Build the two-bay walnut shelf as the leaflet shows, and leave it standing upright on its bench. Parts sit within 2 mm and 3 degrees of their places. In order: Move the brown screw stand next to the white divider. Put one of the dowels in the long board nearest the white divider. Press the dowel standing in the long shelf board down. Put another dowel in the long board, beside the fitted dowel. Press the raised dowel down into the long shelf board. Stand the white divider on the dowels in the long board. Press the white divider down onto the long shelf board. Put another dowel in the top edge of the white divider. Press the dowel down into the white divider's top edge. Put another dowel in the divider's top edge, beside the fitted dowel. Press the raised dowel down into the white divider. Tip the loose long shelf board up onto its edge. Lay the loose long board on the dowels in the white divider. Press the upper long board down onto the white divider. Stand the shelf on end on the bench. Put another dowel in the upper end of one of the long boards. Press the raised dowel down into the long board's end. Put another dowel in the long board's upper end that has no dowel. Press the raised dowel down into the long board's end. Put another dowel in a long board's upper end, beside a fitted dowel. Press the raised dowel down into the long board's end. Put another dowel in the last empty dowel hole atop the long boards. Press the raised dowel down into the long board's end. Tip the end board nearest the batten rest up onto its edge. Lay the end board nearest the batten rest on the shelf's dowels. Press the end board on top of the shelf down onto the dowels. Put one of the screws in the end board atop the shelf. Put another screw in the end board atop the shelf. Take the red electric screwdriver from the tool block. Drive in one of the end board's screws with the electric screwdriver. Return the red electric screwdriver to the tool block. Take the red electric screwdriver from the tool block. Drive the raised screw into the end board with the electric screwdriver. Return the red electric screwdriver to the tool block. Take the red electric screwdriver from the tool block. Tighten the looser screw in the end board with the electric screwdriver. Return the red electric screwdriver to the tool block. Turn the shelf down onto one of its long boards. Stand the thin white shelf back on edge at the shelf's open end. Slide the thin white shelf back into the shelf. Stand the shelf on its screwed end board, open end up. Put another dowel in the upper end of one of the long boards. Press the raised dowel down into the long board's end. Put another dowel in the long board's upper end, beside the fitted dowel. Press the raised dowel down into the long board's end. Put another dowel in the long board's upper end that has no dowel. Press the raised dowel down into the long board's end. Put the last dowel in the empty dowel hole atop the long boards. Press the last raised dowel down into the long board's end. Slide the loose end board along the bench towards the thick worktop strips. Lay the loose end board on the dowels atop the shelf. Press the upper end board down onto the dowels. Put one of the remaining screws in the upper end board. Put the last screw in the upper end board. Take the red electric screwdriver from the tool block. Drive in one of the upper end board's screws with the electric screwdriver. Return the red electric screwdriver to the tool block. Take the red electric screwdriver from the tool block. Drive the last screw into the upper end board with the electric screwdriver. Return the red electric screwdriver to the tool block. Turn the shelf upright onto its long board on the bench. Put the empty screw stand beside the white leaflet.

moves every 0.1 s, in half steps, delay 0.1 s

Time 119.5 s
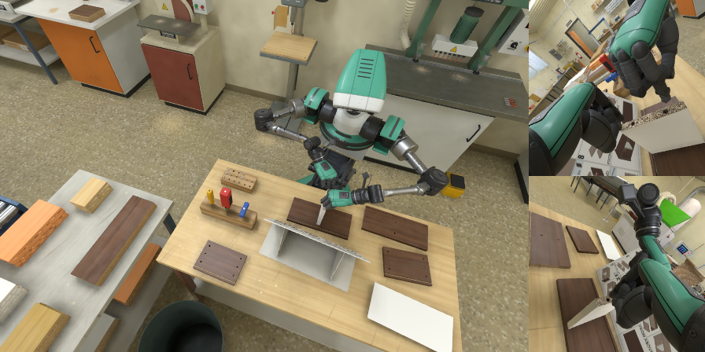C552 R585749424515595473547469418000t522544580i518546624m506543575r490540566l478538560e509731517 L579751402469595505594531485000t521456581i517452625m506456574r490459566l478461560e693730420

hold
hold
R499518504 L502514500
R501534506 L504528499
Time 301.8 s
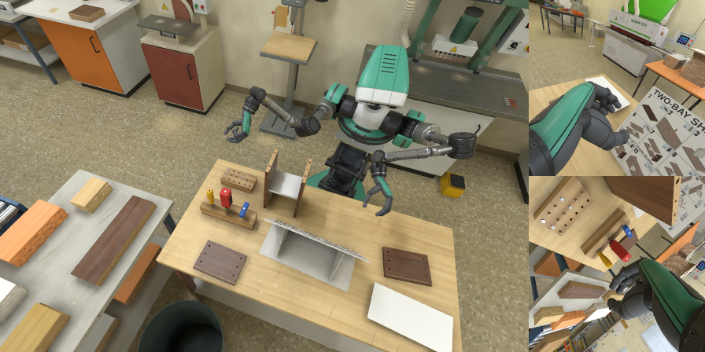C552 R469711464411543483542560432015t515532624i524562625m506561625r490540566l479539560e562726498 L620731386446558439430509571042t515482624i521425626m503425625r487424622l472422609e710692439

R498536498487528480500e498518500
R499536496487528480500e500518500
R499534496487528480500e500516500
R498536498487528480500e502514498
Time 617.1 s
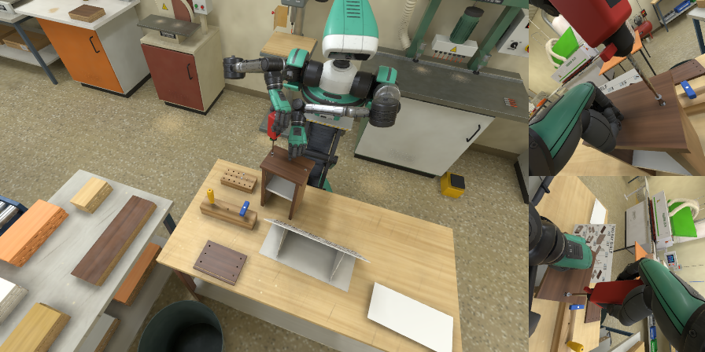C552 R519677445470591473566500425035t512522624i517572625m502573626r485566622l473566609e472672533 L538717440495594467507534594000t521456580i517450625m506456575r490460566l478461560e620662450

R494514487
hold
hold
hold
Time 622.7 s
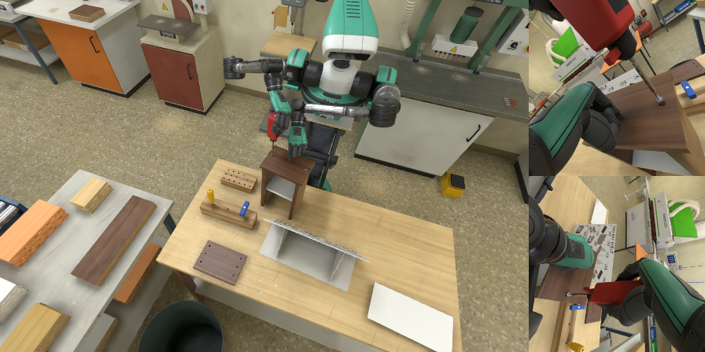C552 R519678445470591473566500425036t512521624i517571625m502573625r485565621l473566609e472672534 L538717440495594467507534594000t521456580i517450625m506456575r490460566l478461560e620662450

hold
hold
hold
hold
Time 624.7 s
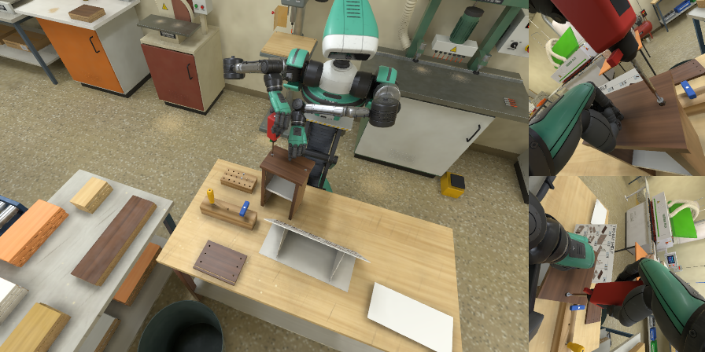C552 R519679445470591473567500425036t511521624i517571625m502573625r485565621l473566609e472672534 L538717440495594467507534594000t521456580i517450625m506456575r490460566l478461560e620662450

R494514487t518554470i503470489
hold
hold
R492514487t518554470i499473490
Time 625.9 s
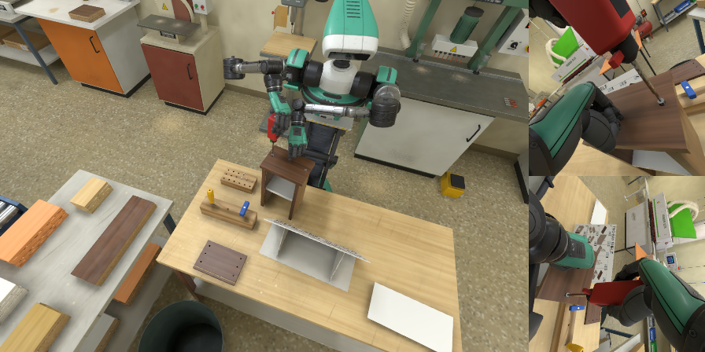C552 R519679445470591472567499426036t512521624i521570625m503573625r486564621l473566609e472673534 L538717440495594467507534594000t521456580i517450625m506456575r490460566l478461560e620662450

Rt518554470m500479493r500498500
hold
hold
Rr501500500
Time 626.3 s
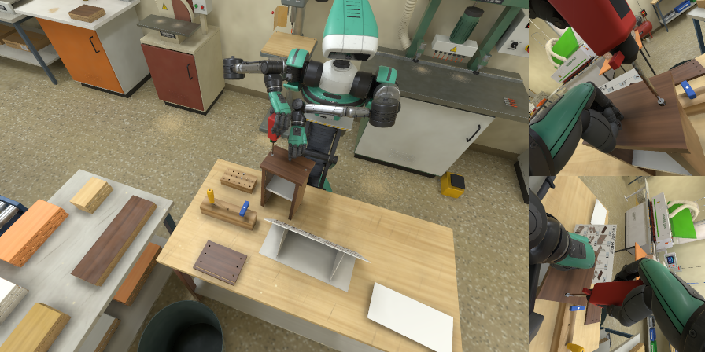C552 R519679445470591472567499426036t512521624i521570625m502574625r485563621l473566609e472673534 L538717440495594467507534594000t521456580i517450625m506456575r490460566l478461560e620662450

hold
hold
Rm501479493r500498499
hold
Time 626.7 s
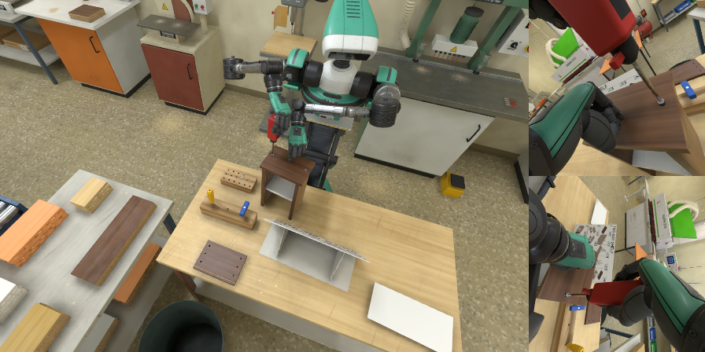C552 R519679445470591472567499426036t512521624i521570625m502574625r486564621l473566609e472673534 L538717440495594467507534594000t521456580i517450625m506456575r490460566l478461560e620662450

hold
hold
R491512489
hold
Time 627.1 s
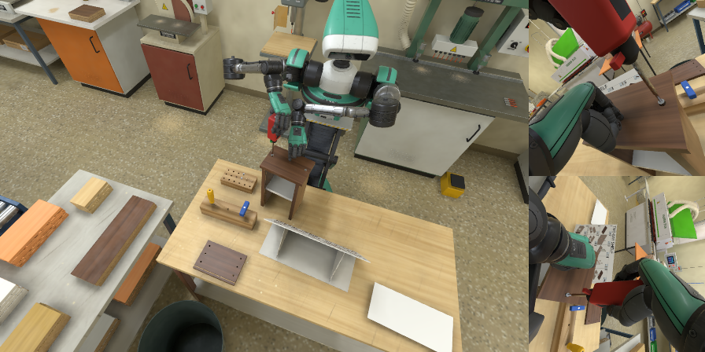C552 R519679445470591472567499426036t512521624i521570625m502574625r486564621l473566609e472673534 L538717440495594467507534594000t521456580i517450625m506456575r490460566l478461560e620662450

hold
R494512487
hold
hold
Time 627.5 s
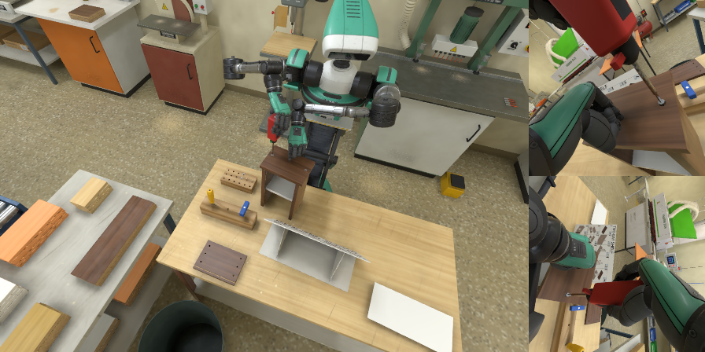C552 R519679445470591472567499426036t512521624i521570625m502574625r486564621l473566609e472673534 L538717440495594467507534594000t521456580i517450625m506456575r490460566l478461560e620662450

hold
hold
hold
hold
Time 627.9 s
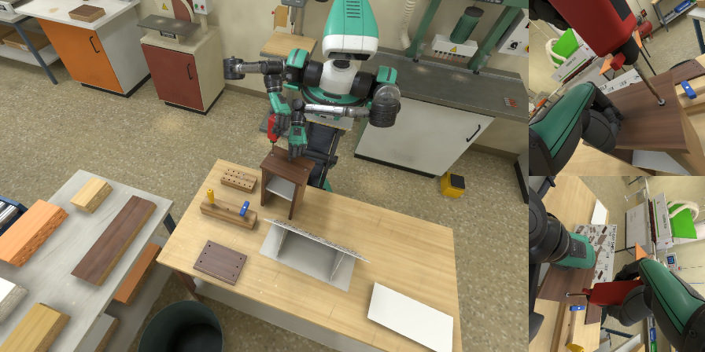C552 R519679445470591472567499426036t512521624i521570625m502574625r486563621l473566609e472673534 L538717440495594467507534594000t521456580i517450625m506456575r490460566l478461560e620662450

hold
hold
hold
hold
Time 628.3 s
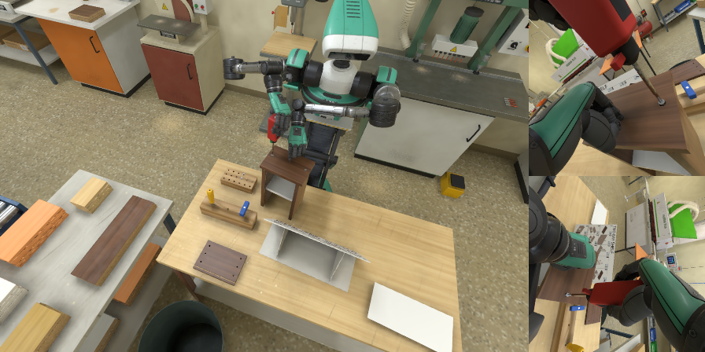C552 R519679445470591472567499426036t512521624i521570625m502574625r486563621l473566609e472673534 L538717439495594467507534594000t521456580i517450625m506456575r490460566l478461560e620662450

hold
hold
hold
hold
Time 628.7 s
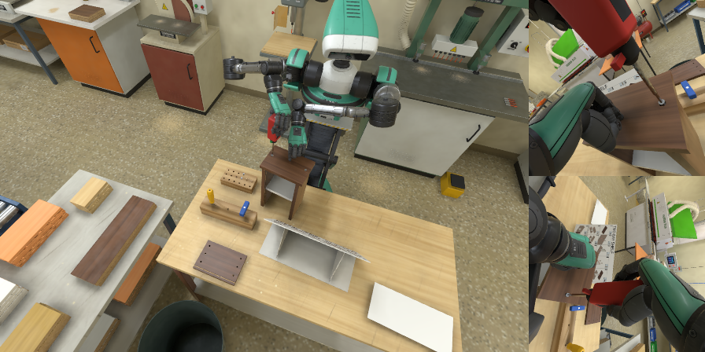C552 R519680445470591472567499426036t513521624i521570625m502574626r486563621l473566609e472673534 L538717439495594467507534594000t521456580i517450625m506456575r490460566l478461560e620662450

hold
hold
hold
hold
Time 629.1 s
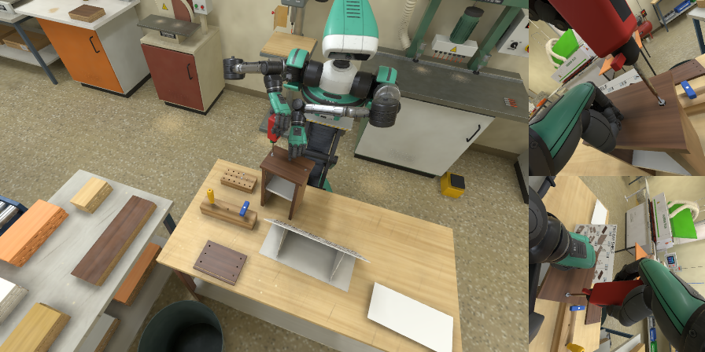C552 R519680445470591472567499426036t513521624i521570625m502574626r486563621l473566609e472673534 L538717439495594467507534594000t521456580i517450625m506456575r490460566l478461560e620662450

hold
hold
Ri499472491m501478492r500499500
Li499488502
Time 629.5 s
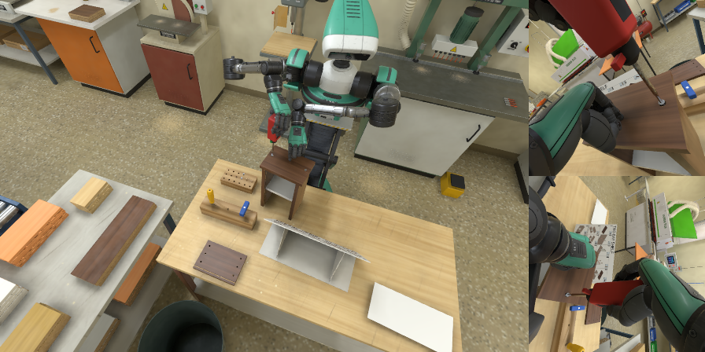C552 R519680445470591472567499426036t513521624i521570625m502574626r486563621l473566609e472673534 L538717439495594467507534594000t521456580i517450625m506456575r490460566l478461560e620662450

hold
Rr502496499
hold
Rr502498500
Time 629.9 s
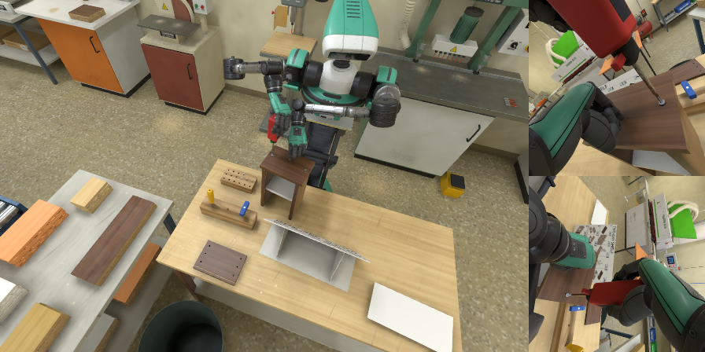C552 R519679445470591472567499426036t513521624i523570625m503574626r486562621l473566609e472673534 L538717439495594467507534594000t521456580i517450625m506456575r490460566l478461560e620662450

Rr501500500
hold
Li498488502
Rr500498499
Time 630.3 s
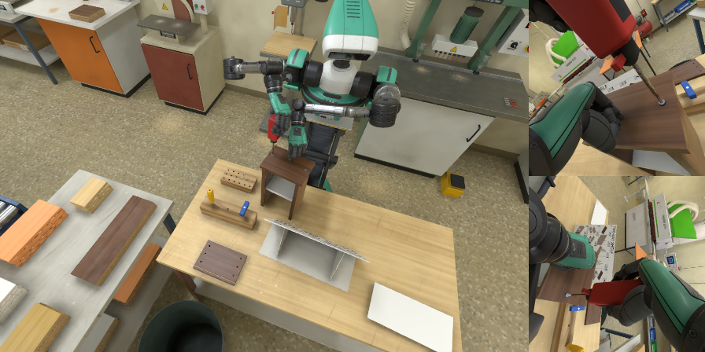C552 R519679445470591472567499426036t513521624i524570625m502574626r487563621l473566609e472673534 L538717439495594467507534594000t521456580i517450625m506456575r490460566l478461560e620662450

hold
hold
hold
hold
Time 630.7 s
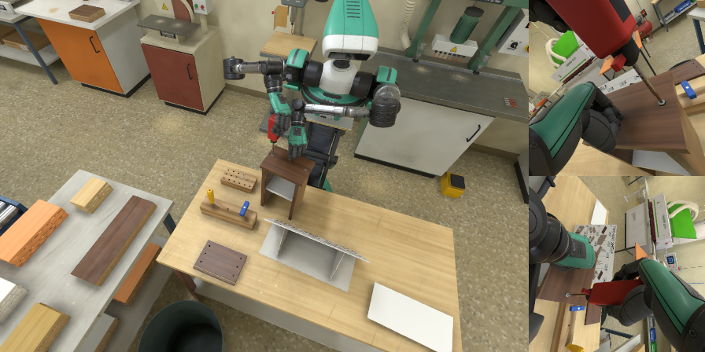C552 R519679445470591472567499426036t514521624i524570625m502575626r487562621l473566609e472673534 L538717439495594467507534594000t521456580i517450625m506456575r490460566l478461560e620662450

hold
hold
hold
hold
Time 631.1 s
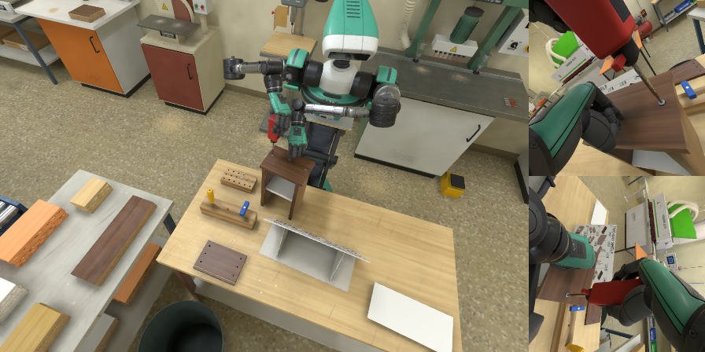C552 R519679445470591472567499426036t513521624i525570625m501575626r487561620l473566609e472673534 L538717439495594467507534594000t521456580i517450625m506456575r490460566l478461560e620662450

hold
Ri495471489m504477491
hold
hold
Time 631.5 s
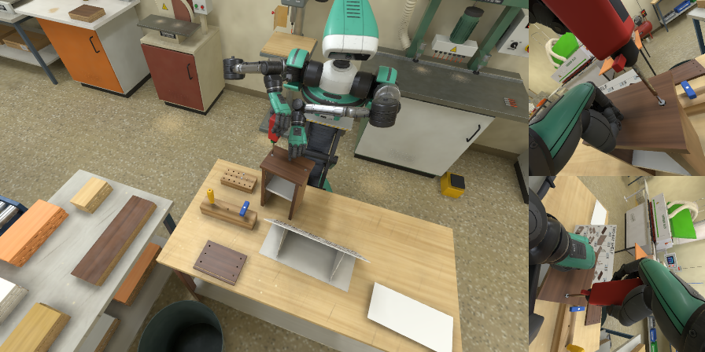C552 R519679445471591472567499426036t513521624i526570625m502575626r487561620l473566609e472673534 L538717439495594467507534594000t521456580i517450625m506456575r490460566l478461560e620662450

hold
hold
R489512490
Ri494471489m501475490r501499500
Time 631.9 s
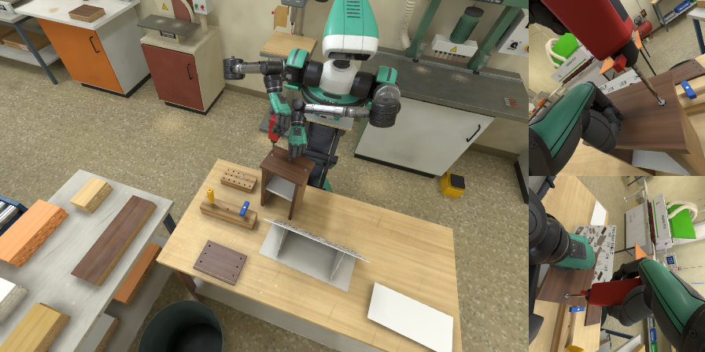C552 R519679445471591472567498426036t513521624i526570625m503575626r487561620l473566609e472673534 L538717439495594467507534594000t521456580i517450625m506456575r490460566l478461560e620662450

R491514489
hold
Ri494470489m502476491r500501501
hold
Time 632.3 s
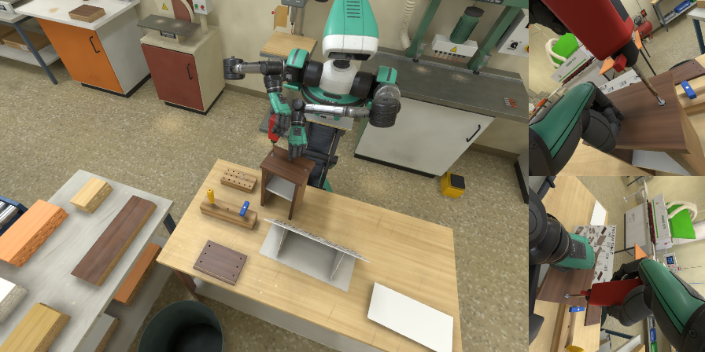C552 R519680445471591472567498426036t512521624i526569625m502575625r488560620l473566609e472673534 L538717439495594467507534594000t521456580i517449625m506456575r490460566l478461560e620662450

hold
Rr499502500
hold
hold
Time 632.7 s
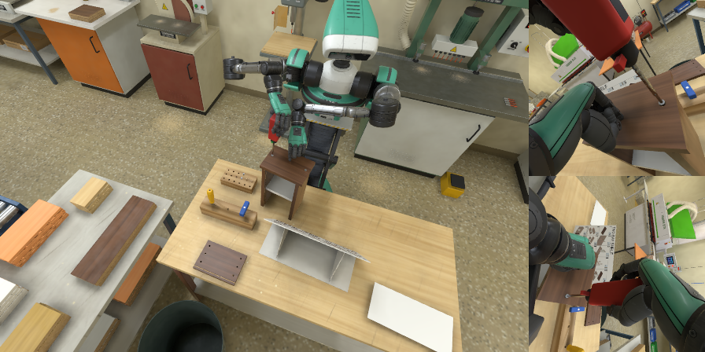C552 R519680445471591472567498426036t512521624i527569625m502575626r488562621l473566609e472673534 L538717439495594467507534594000t521456580i517449625m506456575r490460566l478461560e620662450

R489514490i493470488r500497499
hold
hold
Ri501472491r500502501
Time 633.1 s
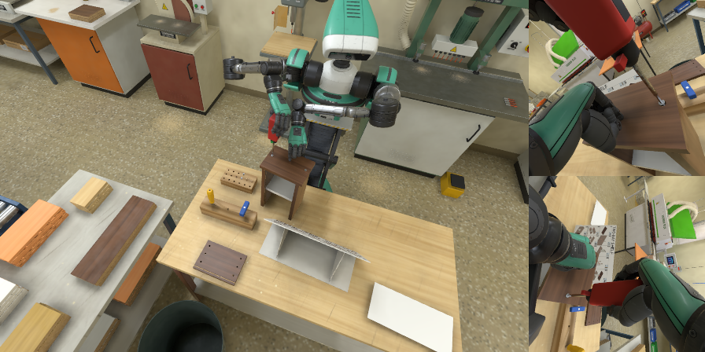C552 R519680445471591472567499426037t511521624i519571625m501575625r487560620l473566609e472673535 L538717439495594467507534594000t521456580i517449625m506456575r490460566l478461560e620662450

hold
hold
Ri498470489m503476491
R491514489
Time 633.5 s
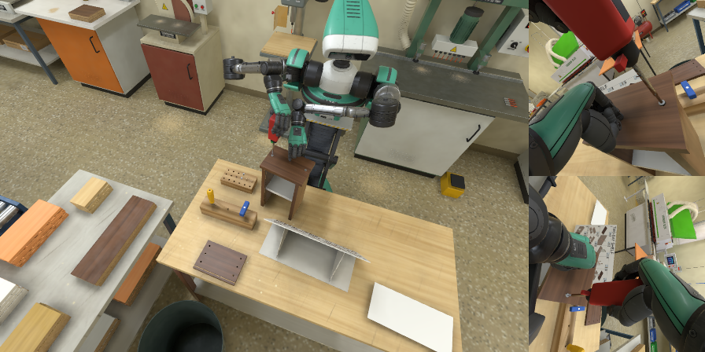C552 R519680445471591472567499426037t512521624i522571625m502575625r487562621l473566609e472673535 L538717439495594467507534594000t521456580i517449625m506456575r490460566l478461560e620662450

hold
hold
hold
hold
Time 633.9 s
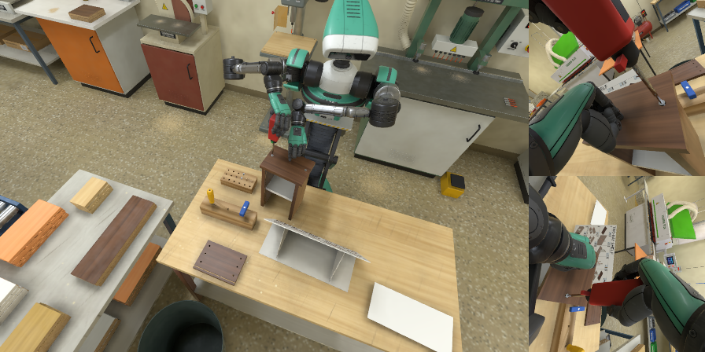C552 R519680445471591472567499426037t512521624i522571625m503575625r487562621l473566609e472673535 L538717439495594467507534594000t521456580i517449625m506456575r490460566l478461560e620662450

hold
hold
hold
Li499489502
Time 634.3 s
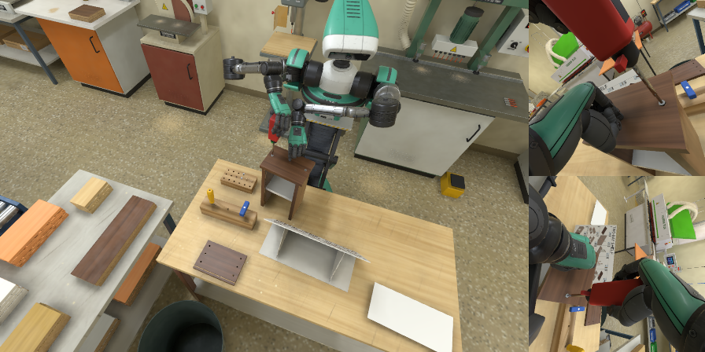C552 R519680445471591472567499426037t512521624i522571625m503575625r487562621l473566609e472673535 L538717439495594467507534594000t521456580i517449625m506456575r490460566l478461560e620662450

hold
hold
hold
hold
